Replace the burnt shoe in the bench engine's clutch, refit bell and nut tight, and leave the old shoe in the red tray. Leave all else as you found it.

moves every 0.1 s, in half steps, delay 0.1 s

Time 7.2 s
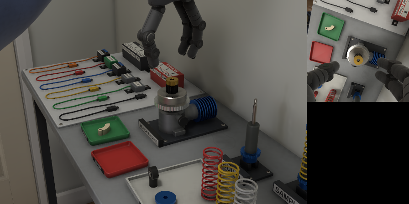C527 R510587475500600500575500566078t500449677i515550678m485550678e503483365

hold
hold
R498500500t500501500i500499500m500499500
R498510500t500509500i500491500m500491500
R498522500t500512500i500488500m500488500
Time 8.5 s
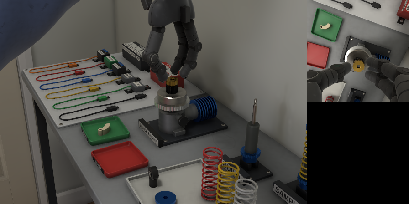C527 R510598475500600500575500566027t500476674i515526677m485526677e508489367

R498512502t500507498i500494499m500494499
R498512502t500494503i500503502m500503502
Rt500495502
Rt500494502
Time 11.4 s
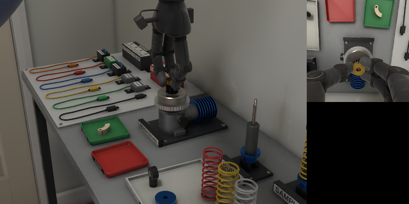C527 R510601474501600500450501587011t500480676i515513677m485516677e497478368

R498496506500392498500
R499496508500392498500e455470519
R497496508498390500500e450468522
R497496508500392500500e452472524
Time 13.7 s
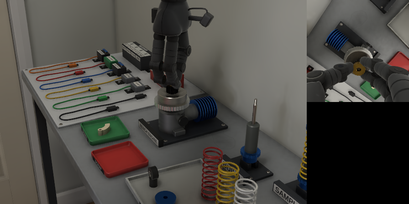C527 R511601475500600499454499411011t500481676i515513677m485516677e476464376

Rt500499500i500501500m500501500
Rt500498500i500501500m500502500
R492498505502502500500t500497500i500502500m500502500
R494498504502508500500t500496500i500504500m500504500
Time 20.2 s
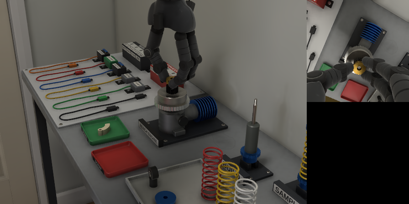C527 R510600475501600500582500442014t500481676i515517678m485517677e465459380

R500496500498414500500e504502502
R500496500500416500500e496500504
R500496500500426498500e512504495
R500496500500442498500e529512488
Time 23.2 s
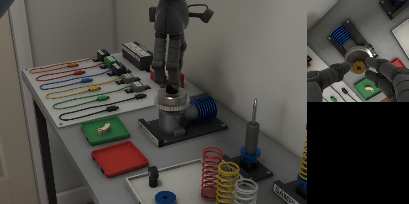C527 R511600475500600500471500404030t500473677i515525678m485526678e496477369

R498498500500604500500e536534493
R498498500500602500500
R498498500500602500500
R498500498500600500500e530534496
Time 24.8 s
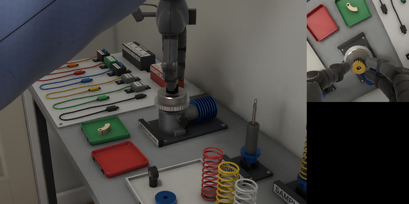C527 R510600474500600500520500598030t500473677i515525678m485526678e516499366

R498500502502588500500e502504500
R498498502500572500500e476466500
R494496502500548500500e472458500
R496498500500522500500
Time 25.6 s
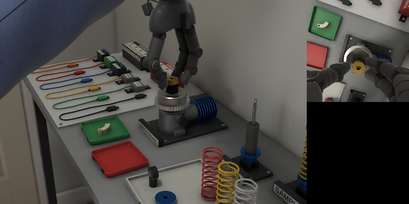C527 R510600474500600500575500566030t500473677i515525678m485526678e513496366

Re486482501
R498496502500498500500t500505500i500496500m500496500e486482501
Rt500505500i500496500m500496500e488486501
R498498502500498500500t500501500i500496500m500496500
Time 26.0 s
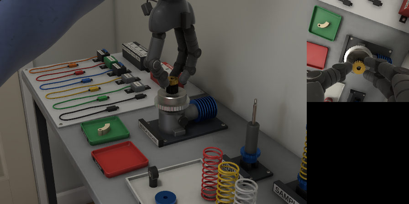C527 R510600474500600500575500567022t500477677i515522678m485522678e511492366

Rt500500499i500496500m500496500
R500498500500498500500i500499500m500499500
R498498500500494500500t500507498i500498499m500498499
R498498500500474500500t500512497i500495498m500496498
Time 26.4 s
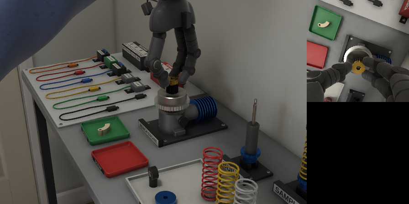C527 R510600474500600500573500568020t500477677i515519678m485519678e510491366

R498498500500450498500t500514495i500492497m500493497e488484501
R500498502500424498500m500492497
R500498502500408500500t500512496m500493498e474470502
R500498502500404500500
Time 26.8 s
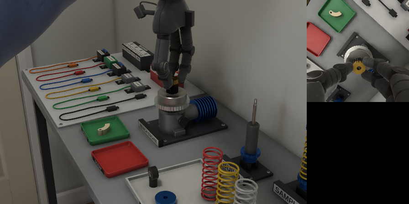C527 R510600474501600500547500588016t500480676i515519678m485518677e507488366

R500496502500408498500e486484503
R498498502500408498500
R498498502498404500500
R498498504498400500500e467470511
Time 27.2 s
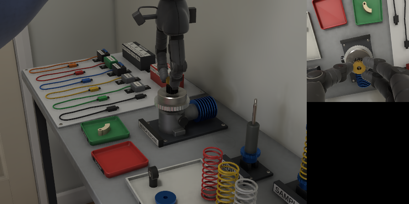C527 R511600474500600500472500596016t500480677i515519677m485518677e503483366

R498498504500396498500
R498496504500394498500e461466511
R498498504500394500500
R496498504498394500500e459470515
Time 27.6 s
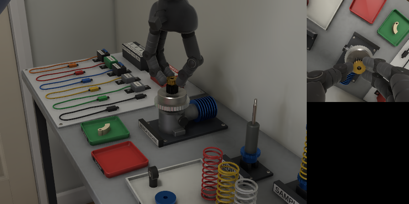C527 R511600474500600500413500549016t500480677i515519678m485518677e495476368

R496498504500396498500
R496498504500396498500e457470515
R496498502500394500500
R496498502498392500500
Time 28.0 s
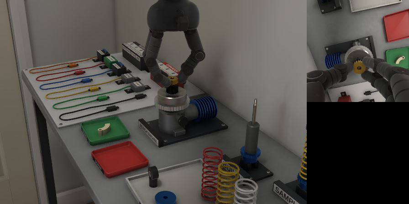C527 R511600475500600500403500474016t500480677i515519678m485518677e486469371

R496498502500392500500e452474522
R496498502500390498500
R496498500500390498500
R496498500500388500500
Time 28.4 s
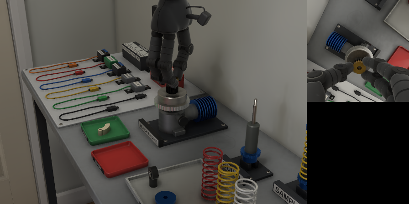C527 R511600475501600500452500412016t500480677i515519678m485518677e475463376

R496498500500396500500e454482524
R496498500500404498500e463486521
R496498500500412498500e490498507
R498498500500416500500e504502500
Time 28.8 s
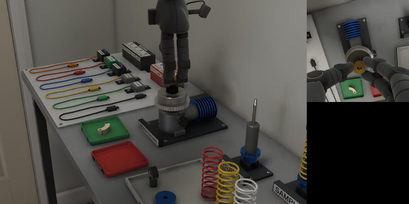C527 R510600475501600500525500403016t500480677i515519678m485518677e465459380

R500498498500414500500e510504497
R498498500500414500500e504502500
R500498500500416500500e506504498
R500498500500414498500e506504500
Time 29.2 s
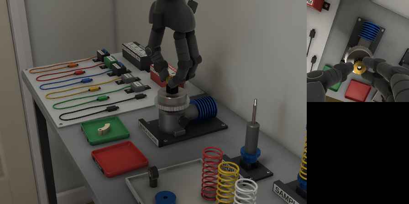C527 R510600475500600500577500436016t500480677i515519678m485518677e465459380

R500498500500414498500e506502500
R500498500498414498500e496500506
R500498500498418498500e496500506
R500498502500428500500e516506495
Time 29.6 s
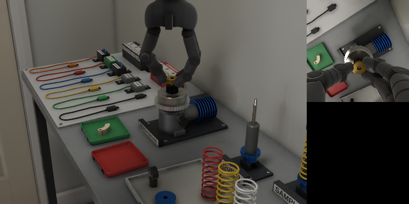C527 R510600474500600500600500494016t500480677i515519678m485518677e465459380

R500498502500442500500e519508492
R500498502500468500500
hold
hold
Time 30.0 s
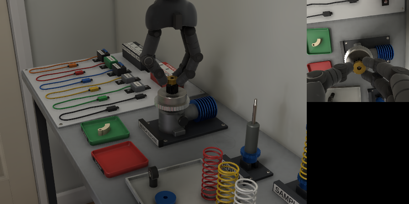C527 R510600474500600500596500529016t500480677i515518678m485518677e466459379

R498498502500500500500
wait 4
R498498500500500500500
hold
hold
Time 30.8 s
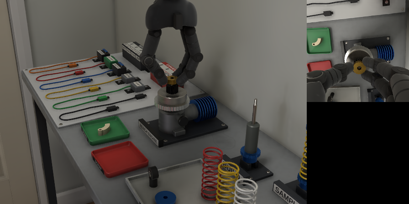C527 R510600474500600500596500529016t500480677i515519678m485518677e466459379

hold
R498498502500502498500t500506498i500495498m500496499
R500498504500504498500t500501500i500499500m500499500
Rt500499500i500501500m500501500
R500498502500506500500t500498500i500503500m500503500
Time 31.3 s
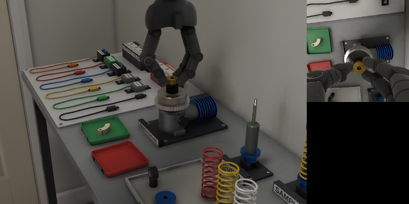C527 R510600474500600500596500528017t500479677i515519678m485519678e466459379

R498498502500526500500t500497500i500504500m500504500
R498498502502552500500t500495499i500505500m500506500e547520480
R498498502502574500500i500504500e568530471
R500498500500590500500
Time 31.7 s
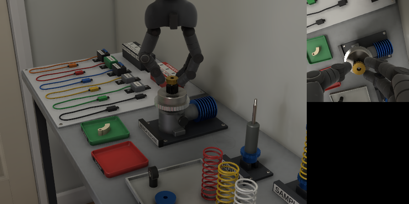C527 R510600475500600500600500502026t500474677i515523678m485524678e470461377

R498498502500598500500t500499500
R496498502500604500500i500501500
R498498500500606500500
R498498500500606500500
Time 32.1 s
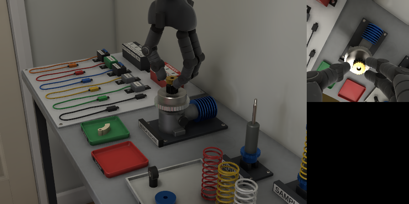C527 R510600475500600500575500434030t500473676i515525678m485525678e483467372

R500498502500606500500
R498498502500604500500
R498500502500606500500e540534493
R500498502502606500500
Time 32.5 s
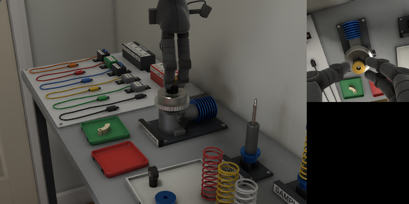C527 R510600475500600500516500401030t500473676i515525678m485525678e493474369

R500498500500604500500
R500498500500604500500
R498500500500600500500e532532498
R498498500500594500500e516518499
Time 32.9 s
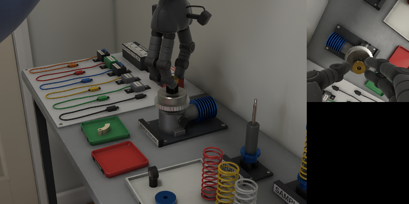C527 R511600475500600500442500418030t500473676i515525678m485525678e501482367

R498498500500588500500e514516501
R498498500500590500500
R498500500500596502500e530532498
R500500498500598502500
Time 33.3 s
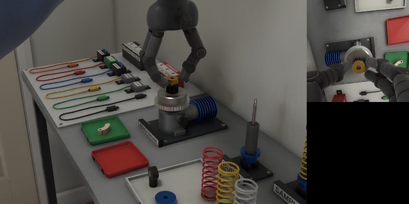C527 R511600475500600500402501482030t500473676i515525678m485525678e506486367

R498498498500600500500
R496498498500602500500e526534498
R496498500500602500500
R496498500500602500500
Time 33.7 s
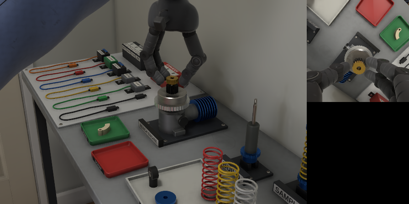C527 R511600474500600500416500554030t500473676i515525678m485525678e511493366

R498500500500600500500e522530500
R498498500500598500500
R496498500500594500500e516526501
R496498500500592500500e508512499
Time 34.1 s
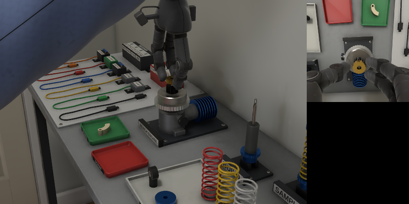C527 R511600474500600500473500596030t500473676i515525678m485525678e516499366

R496498500500590500500e500500500
R494498502502588500500e492488501
R496500502502588500500e498498500
R498498500500582500500e494490500
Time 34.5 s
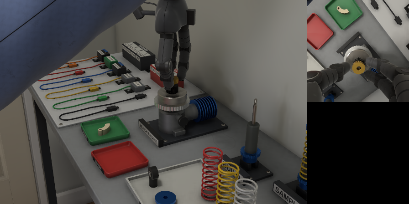C527 R510600474501600500539500592030t500473676i515525678m485525678e516499366

R498498502500572502500e476466500
R496498502500548500500e472460498
R496496500500522500500
R498498500
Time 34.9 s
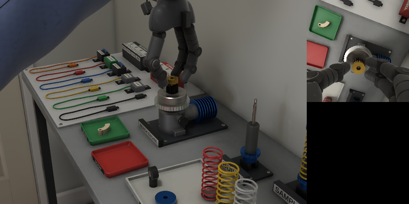C527 R510600474501600500575500566030t500473676i515525678m485525678e512493366

hold
hold
Rt500504500i500496500m500496500e496496498
R496498500500498500500e490486499
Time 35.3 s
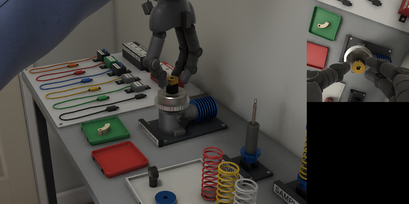C527 R510600474500600500575500566030t500473676i515525678m485525678e511493366

Rt500504500i500496500m500496500e486482499
R498498502502498498500t500504500i500496500m500496500e486484501
Rt500504500i500496500m500496500e492490501
R500496500500498500500t500504500i500496500m500496500
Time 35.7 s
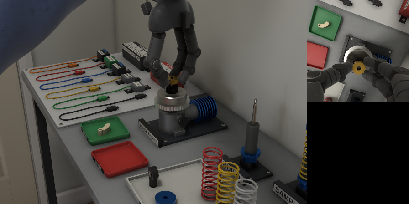C527 R510600474501600500574499567020t500478676i515520678m485520678e508489366

R500498500t500499500i500496500m500496500
R498500502500498500500i500501500m500496500
R498498500500482500500t500502499i500499500m500501500
R498498500500458500500t500508498i500497499m500498499
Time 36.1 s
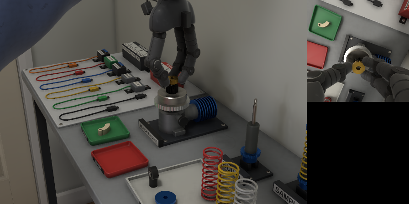C527 R510600474500600500573500569018t500477677i515519678m485517678e508489366

R498498500500434500500t500511497i500494498m500496498e494494500
R498498500500414498500i500493498m500495498
R500498502500402498500t500510496i500492497m500493497
R500498502498398498500t500511496i500491497m500492497e471470508
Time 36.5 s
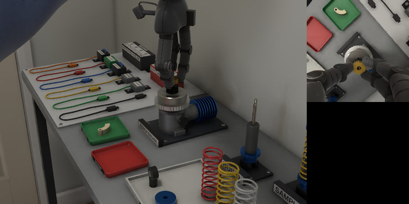C527 R510600474500600501528499596015t500480676i515518678m485517678e506486366

R500498502498398500500
R498496502498398500500e467468509
R498498502500398500500
R498498504500396498500e463466511
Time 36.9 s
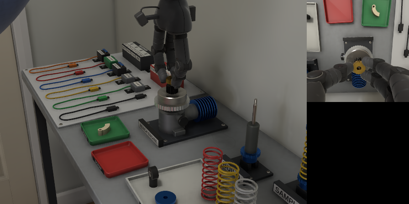C527 R511600474500600500455500589014t500480676i515517678m485516677e499480367

R498498504500394498500
R498498504500394498500e459468513
R498498502500394500500
R498496502498394500500e455472517
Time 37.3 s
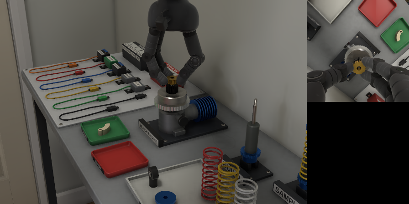C527 R511600474500600500405500532014t500480676i515517678m485516677e491472370

R498498502498394500500
R496498504500394498500e455472519
R496498502500394498500
R496498502500392498500e454476522
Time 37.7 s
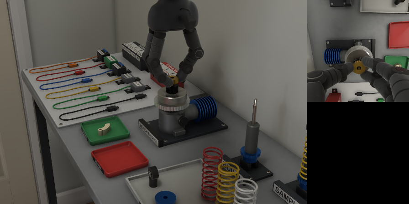C527 R511600475500600500411500455014t500480676i515517678m485516677e480466373

R496498502500390500500
R496498502500390500500e450480524
R496498500500390500500
R496498500500394498500e467488519
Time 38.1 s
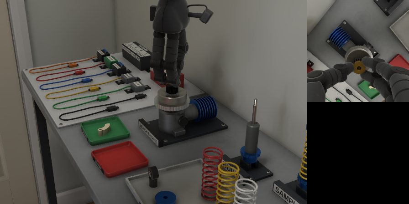C527 R511600475500600500471500404014t500480676i515517678m485516677e469460378

R498498500500404500500e496500504
R498498500500414500500e504502500
R498498500500414500500e508504497
R498498500500414498500e506502500
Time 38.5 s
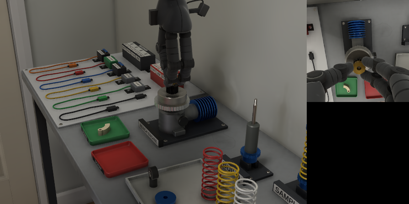C527 R510600475500600500532500405014t500480676i515517678m485516677e465459380

R498498500500414498500e504502500
R498498500500416498500e496500504
R498498500498416500500e498502504
R498498500498414500500e504502502
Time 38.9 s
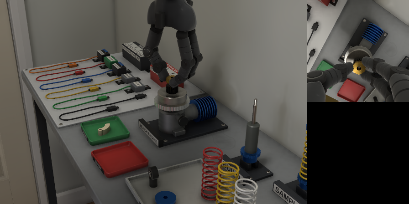C527 R510600475500600500586500449014t500480676i515517678m485516677e464458380

R500498500500414500500e504502502
R500498500500416498500e508502497
R498498500500426498500e525510490
R498498502500442500500e523510490
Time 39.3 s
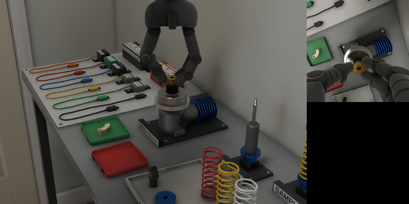C527 R510600474501600500600499509014t500480676i515517678m485516677e465458380

R500498502500468500500
hold
hold
R498498502500500500500
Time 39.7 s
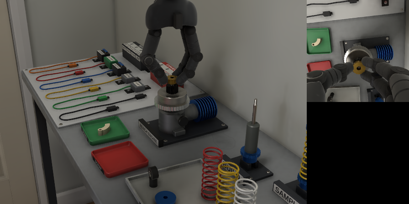C527 R510600474500600500596500529014t500480676i515517678m485516677e467459378

hold
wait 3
Rt500506498i500496498m500497499
R498498502500504498500t500499500i500499500m500499500
Rt500498500i500501500m500501500
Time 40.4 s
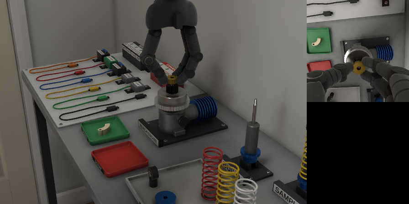C527 R510600474500600500596500529015t500480677i515517678m485517677e467459378

R498498502500508500500t500498500i500503500m500503500
R498498502500526500500t500497500i500504500m500504500
R498498502500552500500t500495500i500507500m500507500
R498498502500580500500
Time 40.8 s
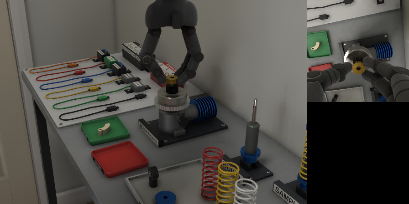C527 R510600475501600500599499516022t500476677i515521678m485520678e468460378

R498498502502600500500
R498498502502610500500
R498496500500610502500
R498496502500608502500e547530486
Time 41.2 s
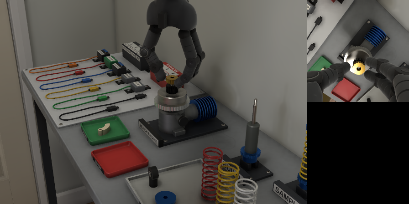C527 R510599475501600500584500445030t500473677i515525678m485525678e478464374

R498498502500606500500m500501500
R498500500500606500500
R500498500500606500500
R500498500500604500500
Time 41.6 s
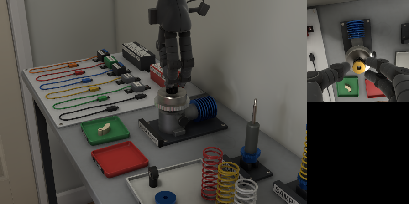C527 R510599475500600500520500402030t500473677i515525678m485526678e488471370

R498498502500604500500e538532495
R500498502500606500500
R500498500500606500500
R500498498500604500500e538536495
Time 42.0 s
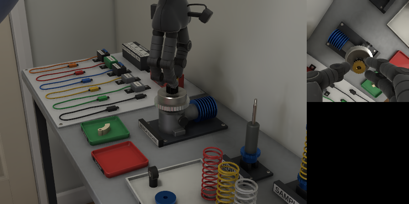C527 R511599475500600500445500417030t500473677i515525678m485526678e497478368

R498498500500604500500
R496498500500604500500e532534498
R498498500500602500500
R498498500500602500500
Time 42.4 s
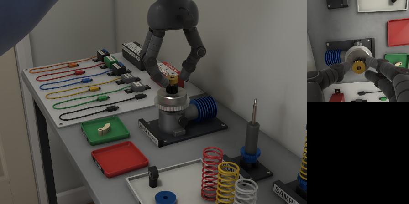C527 R511599475501600500402501479030t500473677i515525678m485526678e504485367

R498498500500600500500e528534498
R498498498500600502500
R498498498500602500500e524530498
R498500498500602500500
